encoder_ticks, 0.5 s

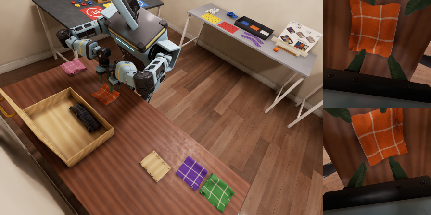R joints 101 25 -90 136 66 -92 19, 314 -43 85, 12 12 -99, 99 0 13, 56. L joints 129 24 -116 139 71 -65 28, 315 65 83, 13 -13 -98, -99 -1 -13, 56. Torso joints 402. Base. Camera 878 759 1005, -57 -30 -76, -64 75 19
3195,2331,1028,3594,2798,1001,2263,56,3516,2325,731,3627,2851,1313,2367,56,402,0,0,2048

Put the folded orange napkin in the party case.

3175,2321,1007,3623,2760,995,2301,56,3491,2311,723,3657,2798,1299,2425,56,402,0,0,2048
